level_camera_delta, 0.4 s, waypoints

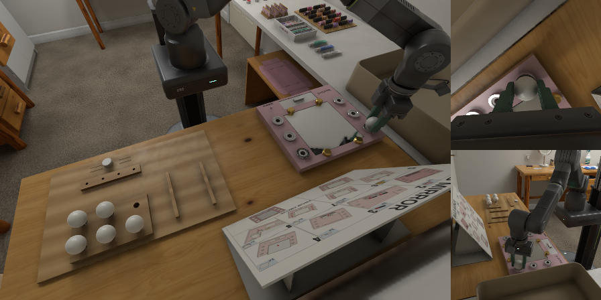R 444 494 455, -1 100 0, -18 0 -98, 38. Base. Camera 553, -2 81 59, 100 3 0

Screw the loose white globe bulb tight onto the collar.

R500501500500502500515 B500500500
